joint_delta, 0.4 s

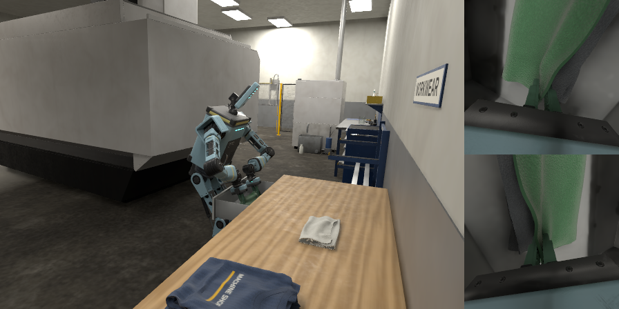R joints 61 54 -102 128 8 -73 5, 282 -218 687, 36 0 -93, 93 0 36, 7. L joints 72 12 -108 107 21 -87 18, 315 -1 687, 38 0 -92, -92 0 -38, 12. Torso joints 439. Base. Camera 975 -2084 1449, -38 90 -20, 92 39 2

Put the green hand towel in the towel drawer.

R481495494488460504515498 L488493486489470497513495 B500500500
